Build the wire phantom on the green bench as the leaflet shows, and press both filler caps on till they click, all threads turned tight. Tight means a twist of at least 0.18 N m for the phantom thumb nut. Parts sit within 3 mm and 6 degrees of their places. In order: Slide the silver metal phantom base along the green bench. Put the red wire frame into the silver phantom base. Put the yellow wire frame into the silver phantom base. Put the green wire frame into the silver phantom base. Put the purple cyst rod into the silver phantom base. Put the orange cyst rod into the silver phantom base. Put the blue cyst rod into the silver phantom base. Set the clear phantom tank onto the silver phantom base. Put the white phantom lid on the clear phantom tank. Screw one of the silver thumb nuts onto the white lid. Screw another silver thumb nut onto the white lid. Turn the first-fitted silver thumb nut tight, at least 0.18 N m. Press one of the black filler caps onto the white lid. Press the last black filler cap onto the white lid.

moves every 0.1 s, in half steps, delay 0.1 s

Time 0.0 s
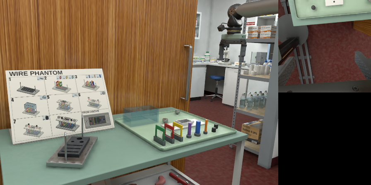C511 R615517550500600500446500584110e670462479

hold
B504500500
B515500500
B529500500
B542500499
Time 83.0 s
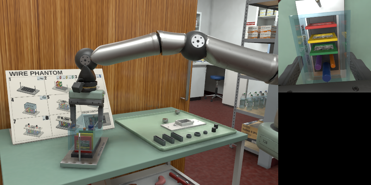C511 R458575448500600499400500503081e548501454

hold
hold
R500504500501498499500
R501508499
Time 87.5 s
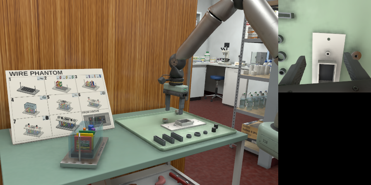C511 R546578521500600500436500577070e597453486

R564534553500518500500
R547534538500512500500
R527530521501508499500
R511520509
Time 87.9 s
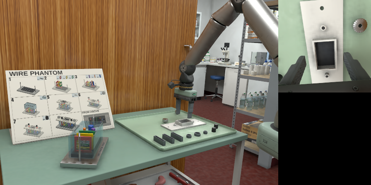C511 R558585531500600500446500584070e600455494

hold
R501500501500500500500
hold
hold
R500516500
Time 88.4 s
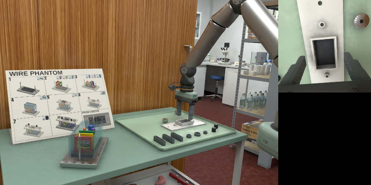C511 R559586532500600500446500584070e600456494

R500530500
R499534501
R500528500
R500516500
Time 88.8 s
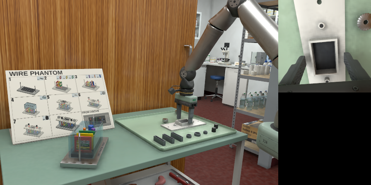C511 R559592532500600500446500584070e598459496

hold
R499500499
R499500499500500500460
R500500500500500500460
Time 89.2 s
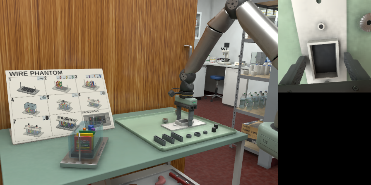C511 R559594532500600500446500584066e597460497

R500500500500500500460
R500500500500500500490
R500500500500500500490
R500500500500500500490
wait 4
R495484497500498500500
R488468489500496500500
